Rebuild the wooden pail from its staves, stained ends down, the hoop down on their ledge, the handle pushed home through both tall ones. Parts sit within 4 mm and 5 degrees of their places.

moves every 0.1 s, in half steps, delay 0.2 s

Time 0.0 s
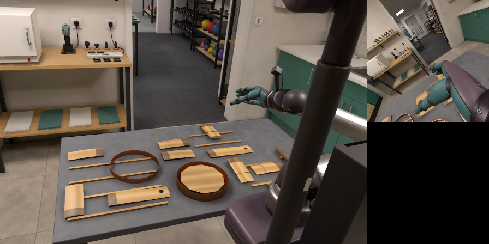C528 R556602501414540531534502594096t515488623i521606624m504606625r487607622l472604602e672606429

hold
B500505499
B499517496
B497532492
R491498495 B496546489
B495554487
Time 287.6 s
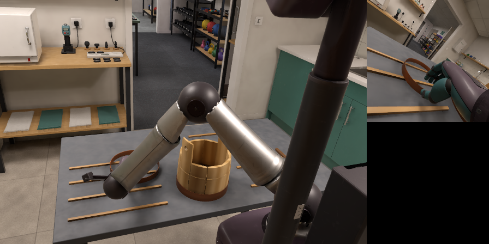C528 R461673466501586551508450586024t515527625i521566625m504567625r487566622l472569609e514571411

Rt500505500i500495500m500495500r500495500l500495500
R502502499t500505500i500495500m500495500r500495500l500495500
R502500499t500505500i500495500m500495500r500495500l501495500
Rt500505500i500495500m500495500r500495500l501495500
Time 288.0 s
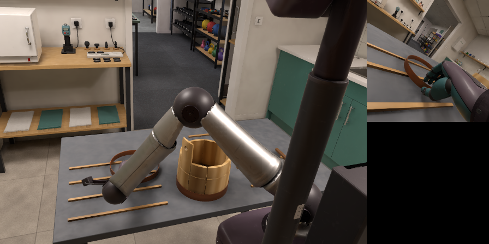C528 R461676466501586551509449586012t515534625i521560625m504561625r487560622l472563609e512573411

Rt500500499i500495500m500495500r500495500l500495500
Rt500499499i500495500m500495500r500500499l500495500
Rt500503499i500497500m500499500r500498499l500494500
Rt501518495i500493497m500498498r501497499
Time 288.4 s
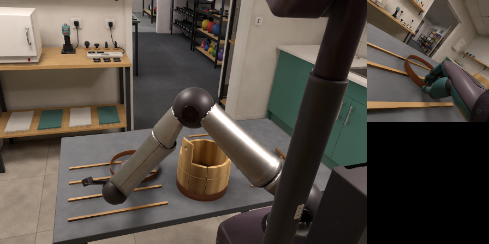C528 R461676466501586551509449586004t515535625i521554626m504554625r487556622l472557609e512574411

Rt503531487i499486493m500495496r501496499
Rt505539480i499481490m501491495r501494497
R502482499t505536480i499480489r501492497
R504452499t505534481i499479489m501490495
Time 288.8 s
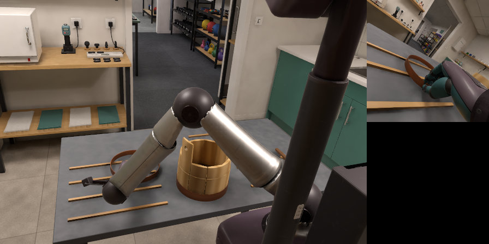C528 R461676466501586551509450586000t515540624i520553625m504553624r488557622l472551609e512574411

R507420498t504533482i500477488r501494498
R509394496502500499500e551438494
R514382495i498475487r500496498
R518376494503498497500
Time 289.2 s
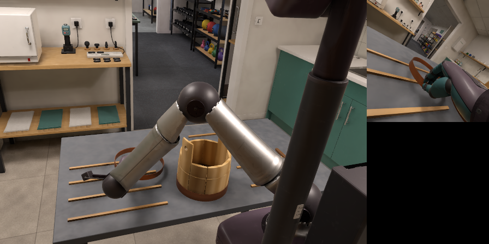C528 R461666466501586550509450586000t517542623i521555626m505552624r488554621l472551609e517567411

R520376495
R520376493
R522378493502498499500
R525378492503498497500
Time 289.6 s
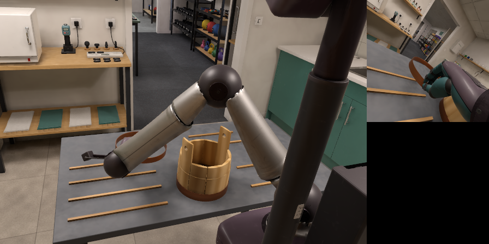C528 R464646466501586551508449586000t517542623i521555626m505552624r488553621l472551609e529556408

R531380491
R540382488503498497500
R551388486t501532482
R565396481
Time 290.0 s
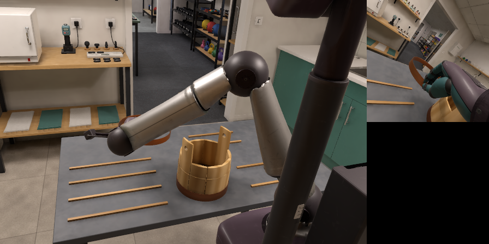C528 R468627464502586551506449586000t517542623i521555626m505552624r488553621l472551609e541547405

R580412479503498497500
R593428474
R604448471
R611464469
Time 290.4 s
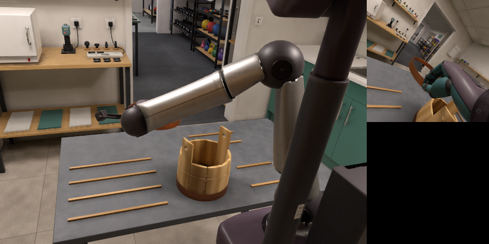C528 R478613462502586552505448585000t517542623i521555626m505552624r488554621l472551609e553541401

R616482468503500497500
R618492468503498497500
R620500469
R620506469
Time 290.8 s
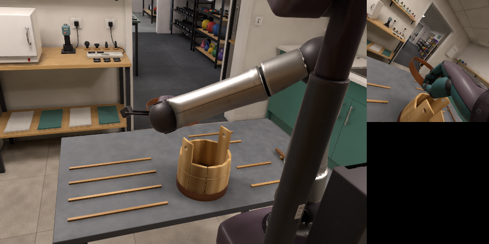C528 R498608456502585553503447585000t517542623i521555626m505552624r488554621l472551609e576536393

R617516470501500496500
R611528471501500496500t500532482
R593540476
R567548482
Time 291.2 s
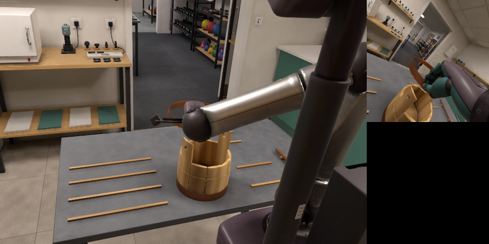C528 R515609452503585553502447585000t517542623i521555626m505552624r488554621l472551609e590536388

R540542490502500499500
hold
hold
hold
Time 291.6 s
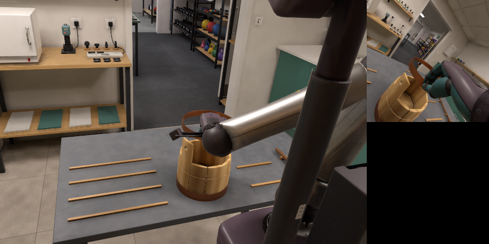C528 R525617449503585553501447585000t517542623i521555626m505552624r488554621l472551609e598538385

hold
hold
Rt499531483
R502500500
R501500502
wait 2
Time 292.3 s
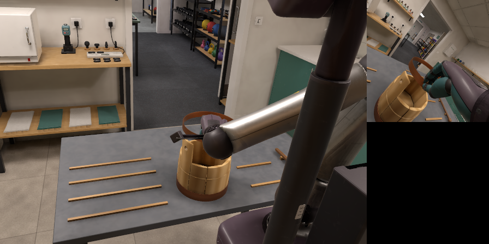C528 R525617449504585553501447585000t516542623i521555626m505552624r488554621l472551609e597538385

hold
R500504500502500499500
R498510500
R498516500503498497500
R498518500
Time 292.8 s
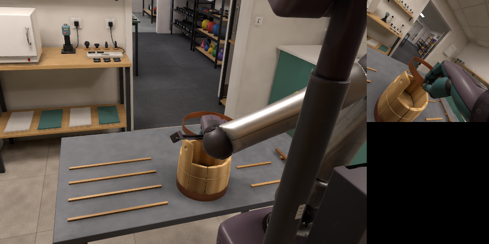C528 R525618449504584553501447585000t516542623i521555626m505552624r488554621l472551609e596537385

R498518500503500497500
R498520500503500497500
R498520500
R500522500
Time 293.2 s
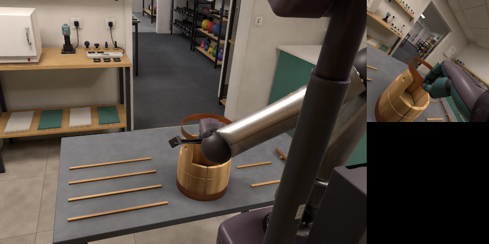C528 R525621449505584554500446584000t516542623i521555626m505552624r488554621l472551609e592537387

R500520500
R502522500
R502528500
R502534500
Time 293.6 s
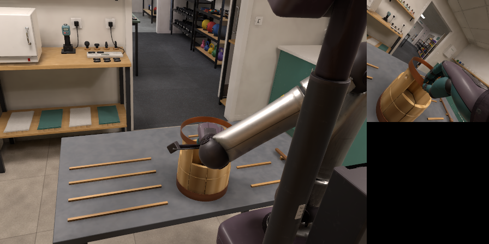C528 R524625449505584554499445584000t516542623i521555626m505552624r488554621l472551609e588536388

R502540500
R502542499
R502542499
R502542499500500500500
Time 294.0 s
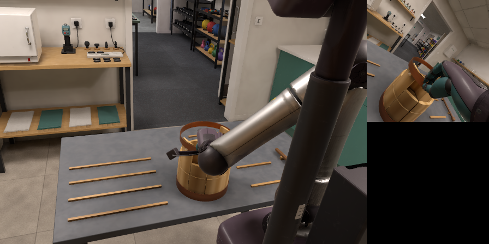C528 R524631450506584554499445584000t516542623i521555626m505552624r488554621l472551609e581536391

R502540500
R504536501t498531484i498475487m500492496r501495498
R504524501
R504512499
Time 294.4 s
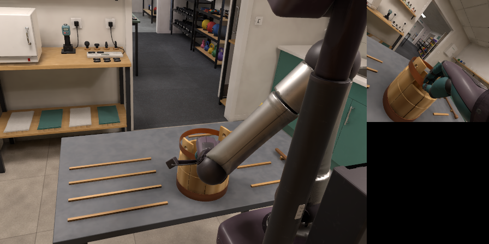C528 R524638450506584554499446584000t516542623i521555626m505552624r488554621l472551609e573536394

hold
hold
hold
hold
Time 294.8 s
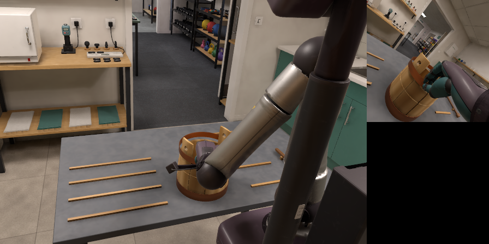C528 R524640450506584554500446584000t516542624i521555626m505553625r488554621l472551609e571537395

R502500499
R502502499
R502504499502500500500
R504506499
R504508501
R504508501
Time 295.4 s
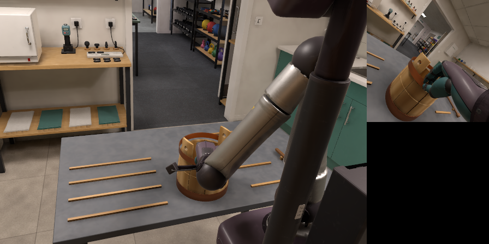C528 R524641449505584554500446584000t516542624i521555626m505553625r488554621l472551609e569537395

R504508501
R502508499
R502508499
R502508499
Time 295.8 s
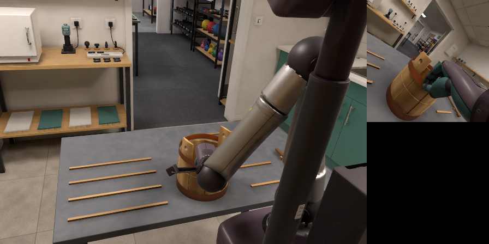C528 R524643450505584554500446584000t516542624i521555626m505553625r488554621l472551609e567537396

hold
hold
hold
hold
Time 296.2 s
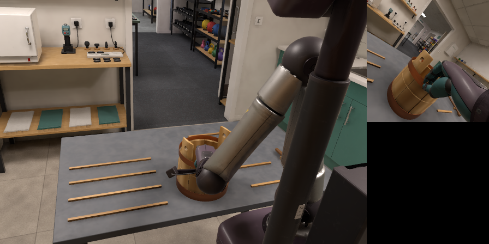C528 R524644449505584554500446584000t516542624i521555626m505553625r488554621l472551609e565538397

R502498500500500502500t498516493i499487495m500496498r500497499
Rt500501500i500499500m500499500r500499500
Rt500498500i500502500m500502500r500502500l500502500
Rt500496500i500503500m500504500r500504500l500505500
Rt499491500i500508499m500511500r500510499l500515500
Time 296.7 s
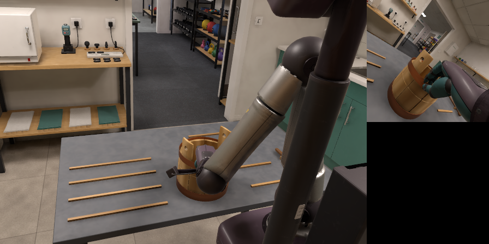C528 R524644450505584554500446584001t516540624i521557626m505553625r488555622l472551609e566537397

R502500499t499487500i500510499m500513500
Rt499490500m500509500r500509500l500509500
Ri500503500l500506500
Rm499501500
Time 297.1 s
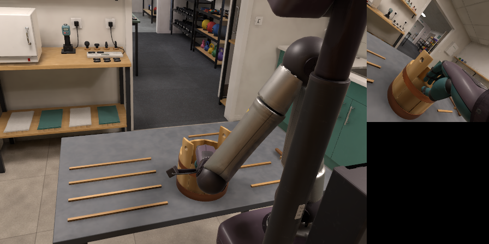C528 R524644450505584554500446584021t515529624i521566625m505565625r488564621l472565609e566537397

hold
hold
hold
R501472494
R501448490
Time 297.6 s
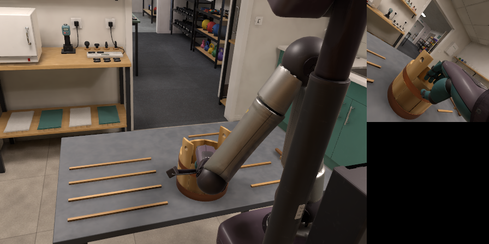C528 R524644450505584554500446584026t515526624i521567625m504567625r488568622l472569609e566538397

R500428485
R500430485
R499450489
hold
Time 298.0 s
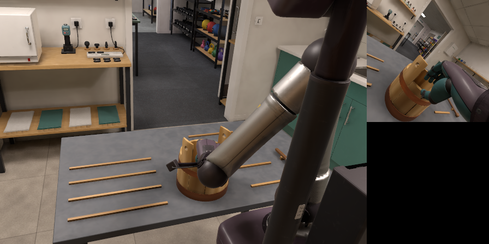C528 R524635448505584554500446584026t515526624i521567625m504567625r488568622l472569609e578536392

hold
hold
hold
hold
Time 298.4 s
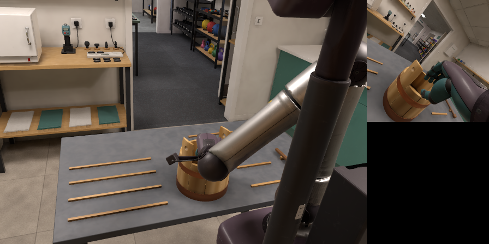C528 R524632447505584554500446584026t515526624i521567625m504567625r488568622l472569609e581536391

Rt500496501i500506501m500496498r500499500
Rt499484502i498518502m501484486r501488493l501495499
Rt500472501i496530500m502476467r502475476l505478488
Rt501470499i495531497m502482457r502473455l507469469
Rt501476497m501494467r502485457l505477458
Rr501497475l501492465
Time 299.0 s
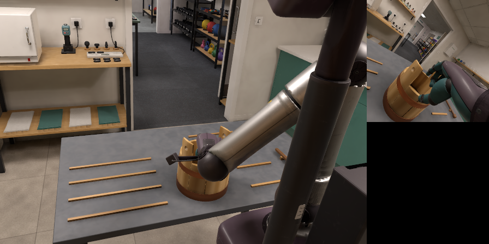C528 R524632447505584554500446584047t515506626i518591627m505546601r488548605l476554602e581536391

Rm500500494r500502488
Ri499501500r500501495l500501494
Rr500501496l501500497
hold
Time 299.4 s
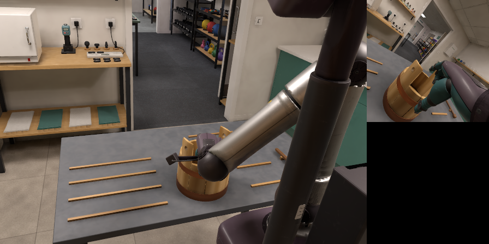C528 R524632447505584554500446584071t515488623i516606624m506544575r490540567l478539561e581536391

B498500500
B489500500
B474499500
B462498500
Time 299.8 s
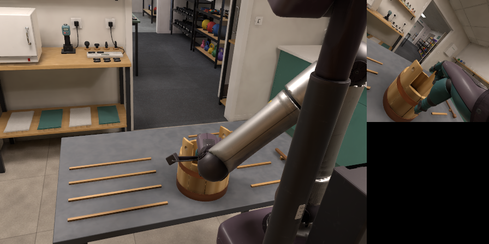C528 R524632446505584554500446584071t515488623i515604624m506543575r490540566l479539559e582536389

R506496491 B459497500
B467498499
B483499499
hold
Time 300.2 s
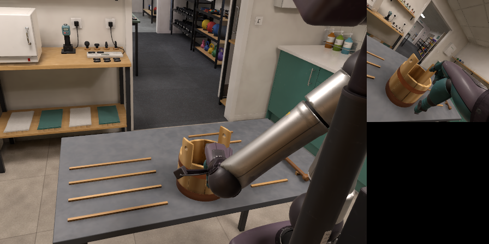C528 R531631430505584554500446584071t515488623i515604624m506543575r490540566l479539559e588536375

hold
hold
hold
hold
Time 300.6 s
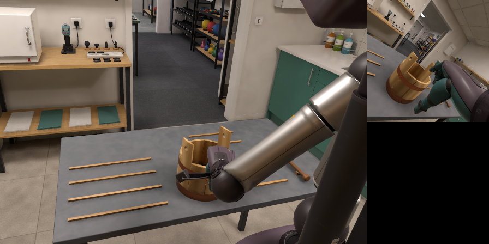C528 R530632430505584554500446584071t515488623i515604624m506543575r490540566l479539559e588536374

hold
hold
R524504520494508507500t500503501i500497501
R545510542486516513500t500512501i500488501
R570516565479524519500i500488501
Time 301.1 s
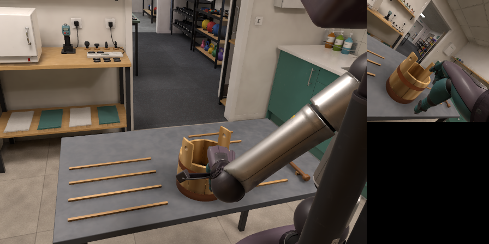C528 R531632430505584554500446584071t515488623i515604624m506543575r490540566l479539559e589536374

R581518578476528523500t499513500i500489500
R588518584473530524500t499511500i500490500
R592520585473532524500t500513500i500489500
R594520586473532524500t500513500i500489500
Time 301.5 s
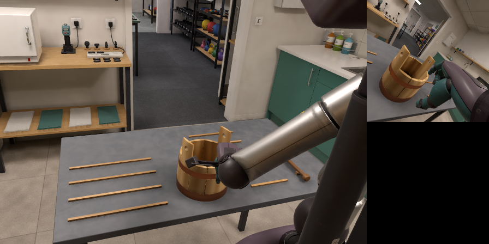C528 R541635440502590543517457589049t515502624i515590626m506543575r490540566l479539559e595536370

R594520584473534524500t500501500i500501500
R597520582473534526500t501511499i501490499m500500498r500500499l500501499
R600522579473534526500t500502500i500496500m500501500r499500500l500501500
R603524576473532524500t500503500
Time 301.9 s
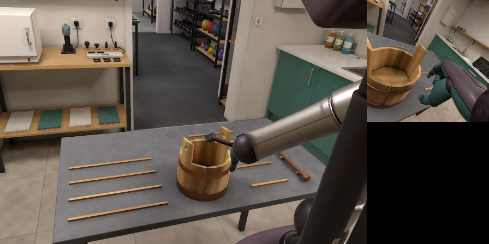C528 R556638453496596528538475589034t515513624i515581626m506543575r490540566l479539559e595537367

R605524572475532525500t500506499i500492499m501500500
R611526567480532522500t500501500i499500500m500499500
R616528565486534521500i500501500
R622530558498536516500l500499500
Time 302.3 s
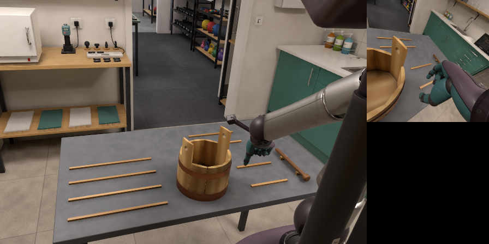C528 R572643465486598514556496582023t515520624i515571625m506544574r490540566l479540559e589536372

R627532551507536512500m500501500
R630534541515538508500
R631536535517538506500
R633538530517538506500r501500500e424526596
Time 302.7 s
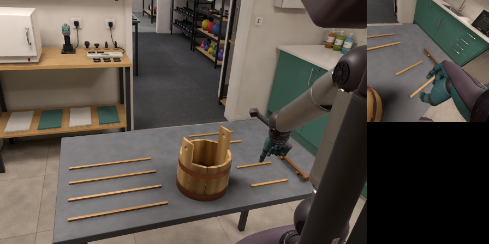C528 R591648475480597516572504570026t515518624i515575626m506543574r490540566l478539559e582537383

R632540523516536508500e385548619
R633538521517536506500e369572640
R631534521517536506500e386590648
R625536521517536504500e424596646
